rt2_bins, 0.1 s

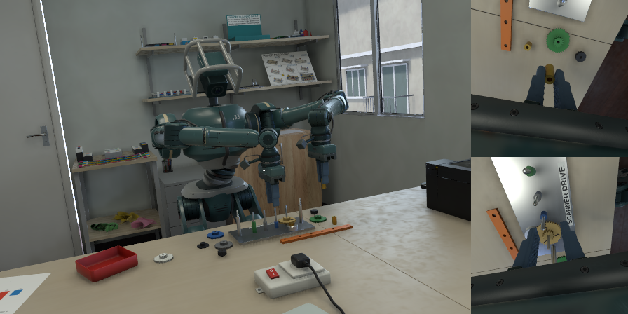R 493 41 850, -1 0 -100, -100 0 1, 33. L 502 224 895, 0 0 -100, -100 0 0, 14. Base. Camera 1726 -459 1233, -94 29 -17, 31 94 -10

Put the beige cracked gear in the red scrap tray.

0 131 138 128 128 128 128 179 128 138 127 128 128 128 234 128 128 128
